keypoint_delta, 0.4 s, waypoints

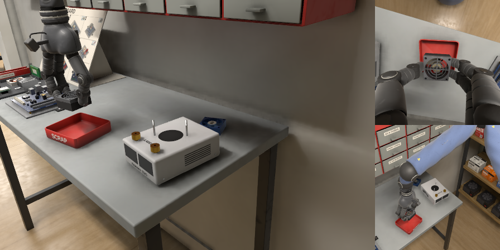R -305 268 765, 0 100 0, -82 0 57, 55, tips 0 -41 177, 15 37 179, -15 36 179. Base. Camera 1140, -2 43 90, 100 5 0

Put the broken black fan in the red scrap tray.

R497525501487501510511500493t500512498i500491498m500491498 B500500500
